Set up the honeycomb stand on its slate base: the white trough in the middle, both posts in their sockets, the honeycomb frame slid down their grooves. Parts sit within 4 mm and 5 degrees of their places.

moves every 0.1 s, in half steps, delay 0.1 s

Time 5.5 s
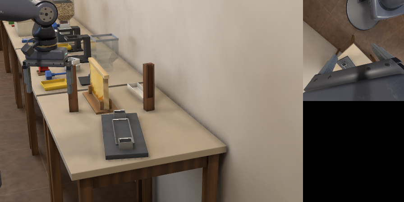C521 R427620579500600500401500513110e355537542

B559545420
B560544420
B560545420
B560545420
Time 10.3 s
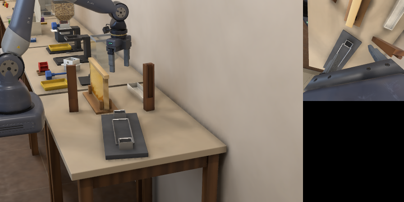C521 R471645719500600499555501584090e400544691

R535528610502532501500
R533528611502532499500
R530528613501532498500
R529528610501532498500
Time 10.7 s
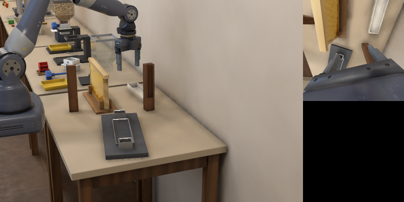C521 R478651743500600499573501568090e412552704

R529528612502530499500
R527526611502528499500
R525528611502526499500
R521536604500524500500
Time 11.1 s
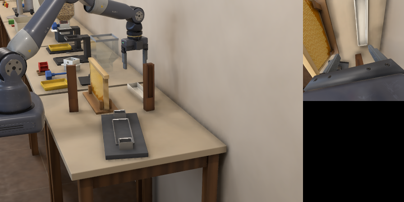C521 R484657767500600499587500550090e420565718

R517542588500522500500
R513542558502516499500
R506534529502510499500
R502518509
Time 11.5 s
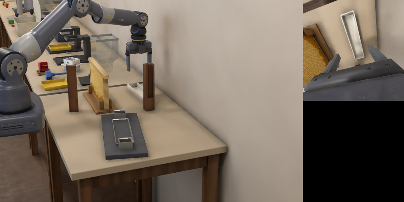C521 R488666784500600499593501537090e426580731

hold
hold
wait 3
R499496496
hold
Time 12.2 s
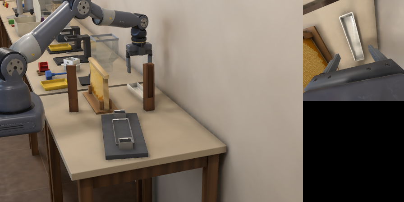C521 R488668784500600500593500536090e427582732

R499496496
hold
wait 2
R500516500
R503538505
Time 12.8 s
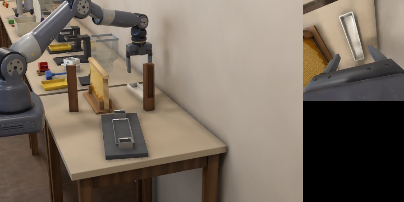C521 R488668784500600500593500536090e427582731

R504562507
R502576507
R501580502
R500576500
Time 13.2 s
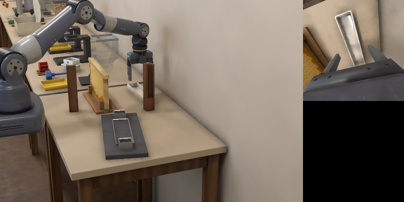C521 R489680786500600500593500536090e429589734

R498558499
R498538499
R501518498
hold
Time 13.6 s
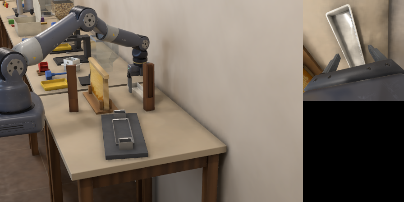C521 R489693786500600500593500536090e432596736

R499498498
hold
R499498498500500500460
R499498498500500500460
R499498498500500500460
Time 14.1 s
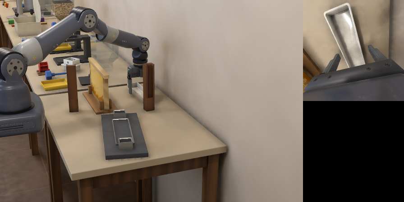C521 R489694786500600500593500536087e432597736

R499498498500500500460
R501498498500500500460
R500498500500500500460
R498498499501500498490
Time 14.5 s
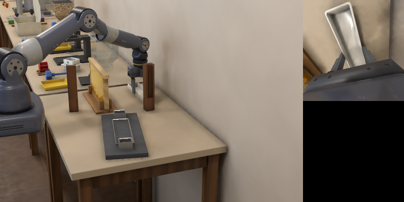C521 R489694786500600500593500536056e432597736

R499498498501500498490
R499494498500500500490
R499476498
R499452498
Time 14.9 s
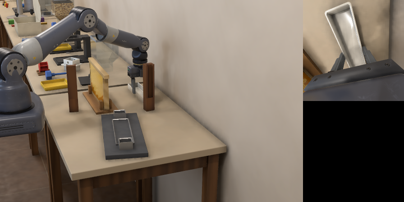C521 R489694786500600500593500536056e432597736

R501418498502502501500
R501392498502504501500
R500376500500504500500
R498374499500504500500
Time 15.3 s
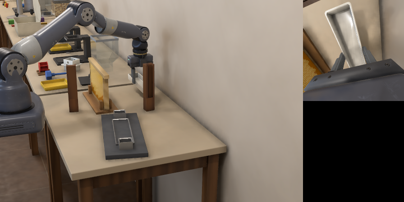C521 R489679786500600500594500535056e429589734

R499372498500504500500
R498372493500504500500
R498378479500504500500
R495386459500504500500
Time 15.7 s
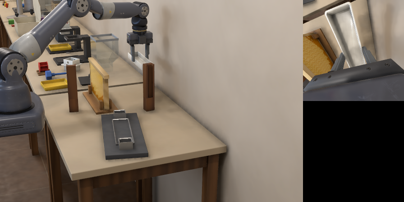C521 R489652786500600500595500532056e425579731

R491408429500504500500
R487430405500506500500
R485460385500506500500
R482486379500504500500
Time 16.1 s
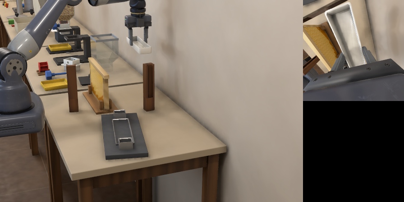C521 R487632772500600500596500529056e420566720

R483506377500504500500
R482514379500506500500
R483520377498506499500
R483522377498504499500
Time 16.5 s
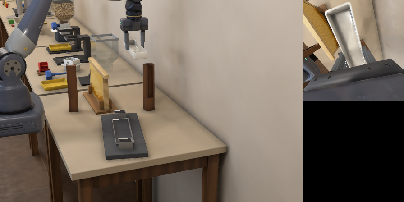C521 R484632746500600501597499525056e412553705

R483524377499504502500
R482522381500506500500
R484522379498506499500
R482522379498504499500
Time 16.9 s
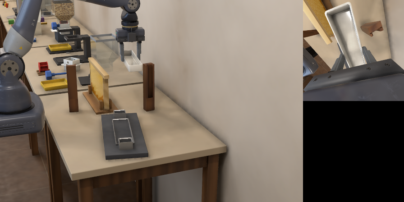C521 R480638720500600501598500522056e406547693

R484528381500504500500
R483534383500506500500
R486546388
R486560396498504499500
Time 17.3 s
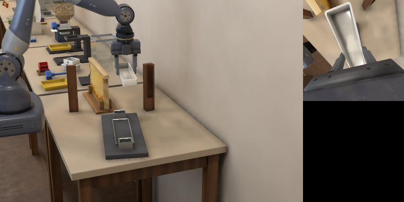C521 R477644694500600501598499518056e403544684

R488578409498504499500
R491590423500504500500
R493600444500504500500
R493600465
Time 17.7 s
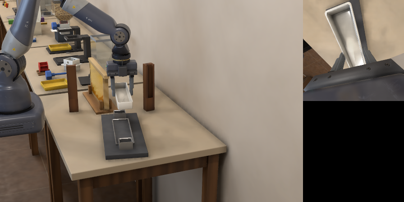C521 R474661674500600500599499515056e410547677

R496578484498502499500
R499552496
R498526499500502500500
hold
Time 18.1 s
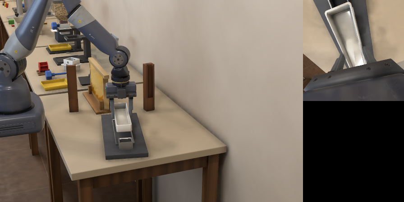C521 R474678669501600500599500514056e420554675

hold
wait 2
R499498502
hold
R499498502
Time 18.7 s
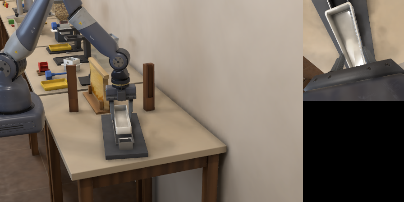C521 R474680669500600500599500513056e421554674

hold
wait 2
R500514500500498500500
R502530501
R502538501500498500500
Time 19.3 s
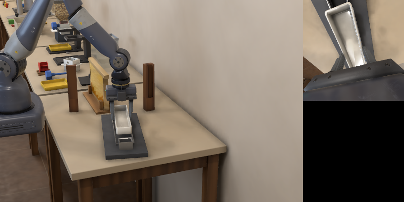C521 R474681669500600500599500514056e422555675

R500534500
R498528499
R498520499
R498510499
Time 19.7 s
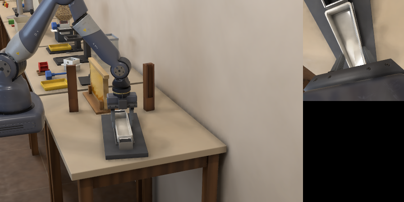C521 R474689670500600500599500514056e427559674

R498502499
R498502499500500500500
hold
R498502499500500500520
hold
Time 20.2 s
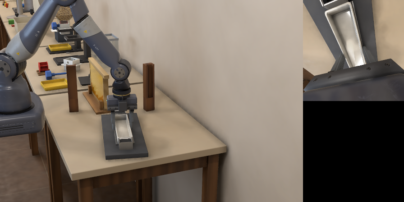C521 R474690670500600500599500514056e428560674

hold
hold
hold
hold
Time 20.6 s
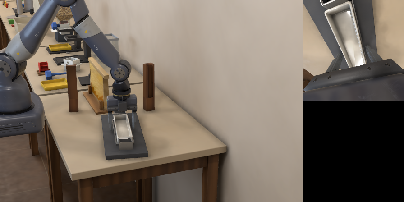C521 R474690670500600500599500514076e428560674

R500496500
R500480500
R498456501
R486430513
R473414528
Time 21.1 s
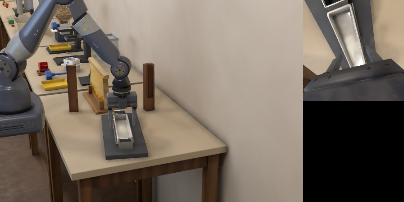C521 R474686670500600500599500514076e425558674

R457414548
R442422565500498500500
R433434575
R430444580
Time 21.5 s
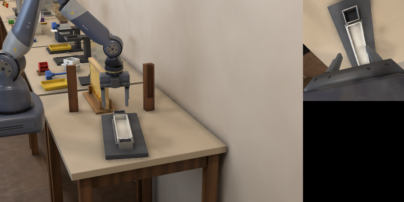C521 R466668680500600500599500515076e408546680

R427448581
R427450581
R427450583
R427450583
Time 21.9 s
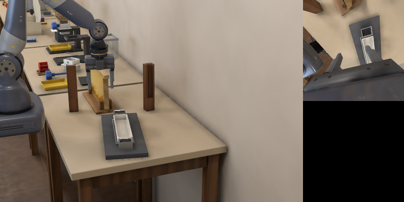C521 R450656697501600499599499515076e389540684

R427450581
R429450582
R428450584
R429452582501498502500
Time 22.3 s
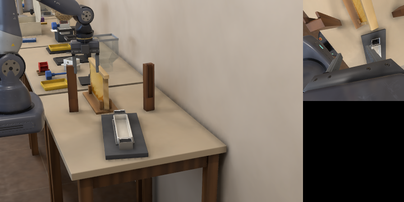C521 R435645715501600499599499515076e373537683

R432460580
R438474572
R456496552
R475514530
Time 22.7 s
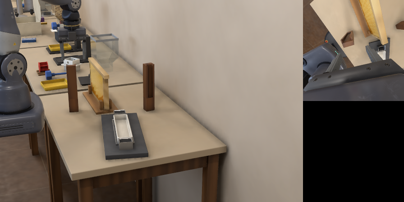C521 R420637732500600499599500516076e368537680

R490516514
hold
hold
hold
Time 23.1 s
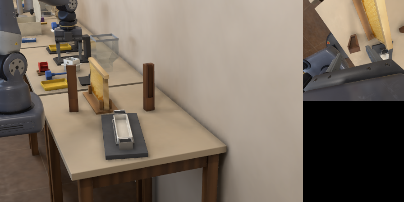C521 R417639736500600500599500516076e369537681

hold
hold
R502500499
hold
R501500498
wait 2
R502518501501500498500
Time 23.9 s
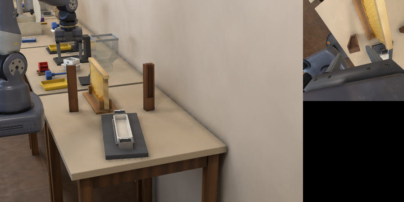C521 R417639736500600500599500516076e369537682

R502538501
R502562501
R502576501
R501580498
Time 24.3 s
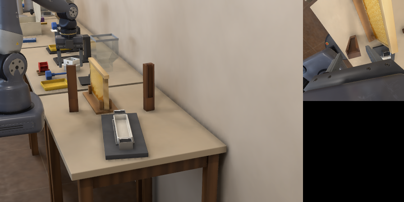C521 R417649737500600500599500516076e372537686

R499574498
R499560498
R500540500
R501518498
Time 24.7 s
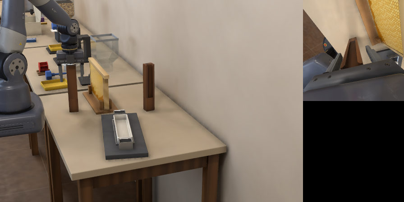C521 R417664736500600500599500516076e381539696

hold
hold
hold
R500500500500500500460
R500500500500500500460
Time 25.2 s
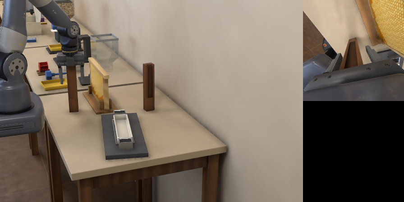C521 R417666736500600500599500516076e383540697

R501500498500500500460
R501498498500500500460
R501498498500500500460
R500498500501500498460
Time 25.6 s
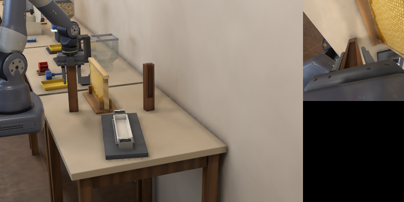C521 R417666736500600500599500516045e383540697

R498500499501500498490
R501500498500500500490
R501498498500500500490
R501488498
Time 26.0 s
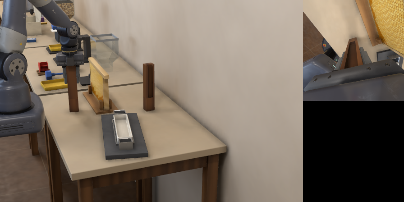C521 R417665737501600500599499516040e383540697

R501476498
R501462498
R500452500
R498458499
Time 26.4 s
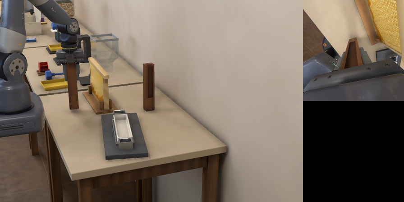C521 R417661736501600500599499516040e380539694

R501470498
R501484498
hold
hold
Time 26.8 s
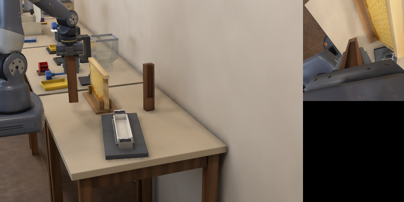C521 R417654736501600500599499516040e376538690

hold
R509496482
R523494463
R539492436
R551490417
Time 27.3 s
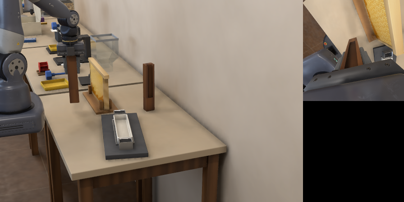C521 R419654733501600500599499516040e375537688

R556490404
R559488400
R562488399500502500500
R564488398
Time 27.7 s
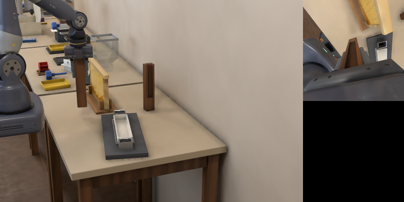C521 R431652713501600501599499516040e374537683

R562490397
R562488397
R562488397498500499500
R562488397
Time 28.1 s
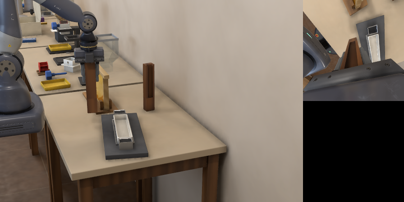C521 R445649691501600501599499515040e379538681

R564488398
R564488398
R562488399498502499500
R562488397
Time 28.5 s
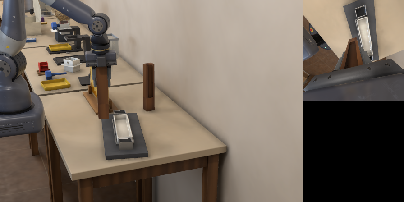C521 R458647669500600501599499515040e389539677

R564490398
R562492399
R558496406
R550506420
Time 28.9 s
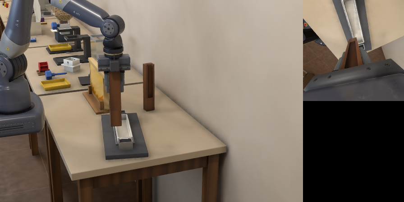C521 R471645647500600500599500514040e401544669

R534520447
R516526473
R504518493
R500506500500500500500
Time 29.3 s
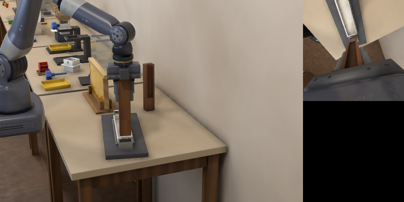C521 R479649635500600500599500514040e410549663

hold
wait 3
R498498501
hold
R498496501
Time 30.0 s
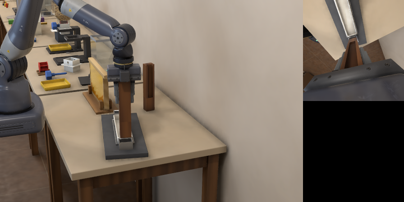C521 R479650635500600500599500514040e410549662

hold
hold
R498512499
R498524499
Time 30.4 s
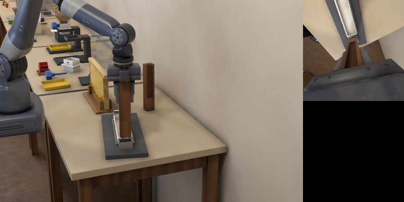C521 R479650635500600500599500514040e410549663

R500526500
R500522500
R498528501
R498534501
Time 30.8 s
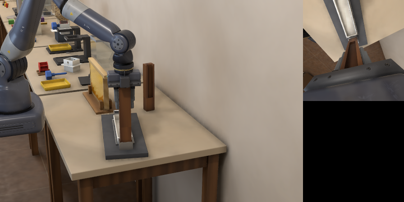C521 R479655635500600500599500514040e412551662

R498538501
R498534499
R498530499
R499526502
